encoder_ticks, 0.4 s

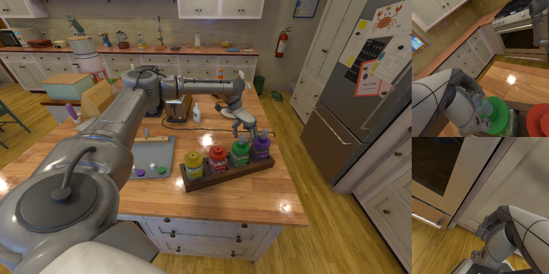R joints 0 17 -74 22 -129 43 3, -20 -318 472, 0 0 -100, -93 -37 0, 30, tips 15 28 134, 25 74 135, 6 74 135, -11 74 131. L joints 75 59 -75 82 124 -60 -57, 686 235 1114, -3 0 -100, -8 100 0, 44, tips 14 -20 134, 25 -80 135, 7 -80 134, -11 -44 64. Torso joints 893. Base. Head 35 40. Camera 124 49 1601, 62 44 -65, 57 -82 0
2044,2238,1201,2300,578,2543,2084,30,15,28,134,25,74,135,6,74,135,-11,74,131,2903,2717,1191,2984,3455,1362,1395,44,14,-20,134,25,-80,135,7,-80,134,-11,-44,64,893,0,0,2048,2447,2504

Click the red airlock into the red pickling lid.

2044,2233,1204,2290,580,2539,2078,30,15,28,134,25,74,135,6,74,135,-11,74,131,2951,2772,1186,3030,3462,1371,1486,47,13,-20,134,25,-83,135,7,-82,135,-11,-43,70,894,0,0,2048,2446,2504
